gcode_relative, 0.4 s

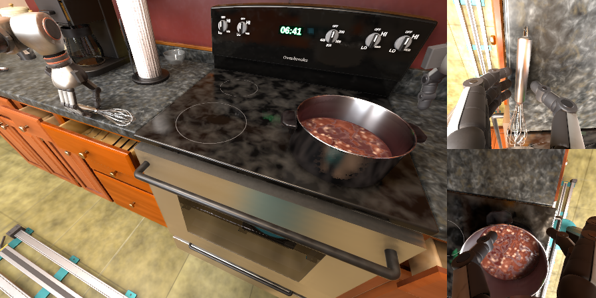R 493 -337 173, -2 -26 -97, -100 3 1, 86, tips 0 -53 145, 23 103 129, 0 51 146, -23 103 129. L 637 554 23, 5 -8 -100, 96 -28 7, 32, tips 0 25 145, 23 -25 147, 0 -25 147, -23 -25 147. Base. Camera 132 13 374, 72 11 -68, 16 -99 0

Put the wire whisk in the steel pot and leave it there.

T1 G91 G1 X0.0 Y0.0 Z0.0 A0.0 B0.0 C0.0 S86.3
T2 G91 G1 X0.0 Y0.0 Z0.0 A0.0 B0.0 C0.0 S20.8
T2 M100 (thumb) 0.0 -6.9 -1.0
T2 M100 (index) 0.0 5.1 -0.4
T2 M100 (middle) 0.0 5.1 -0.4
T2 M100 (ring) 0.0 5.1 -0.4
